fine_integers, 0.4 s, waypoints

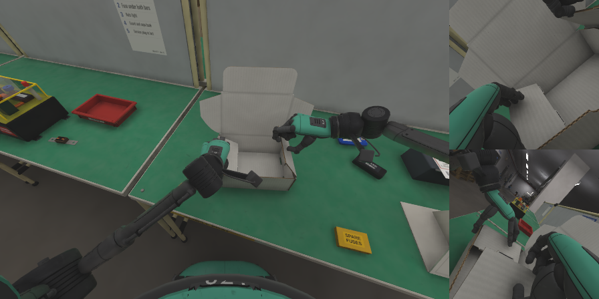R 454 -168 139, 12 48 -87, 22 84 50, 21, tips 18 19 108, 18 67 104, 6 43 71, -10 41 61, -22 40 56. L 428 7 81, 26 -2 -97, -95 16 -25, 96, tips 16 10 123, 21 -104 125, 5 -106 125, -12 -107 122, -28 -104 102. Base. Head 0 46. Camera 115 0 530, 63 0 -77, 0 -100 0
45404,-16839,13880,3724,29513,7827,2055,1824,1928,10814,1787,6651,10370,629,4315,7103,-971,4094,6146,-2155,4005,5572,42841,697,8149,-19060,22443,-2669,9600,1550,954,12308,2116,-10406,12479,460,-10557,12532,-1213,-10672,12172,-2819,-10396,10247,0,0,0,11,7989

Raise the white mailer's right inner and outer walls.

46057,-19718,15579,3853,29266,5330,1716,1721,2415,10558,1730,6726,10663,629,4331,7397,-971,4015,6575,-2139,3869,5958,42658,853,6549,-19391,22875,-2099,9593,1402,690,12377,2116,-10566,12459,260,-10258,12632,-857,-8367,12558,-2760,-10423,10199,-11,-4,-2,26,7985
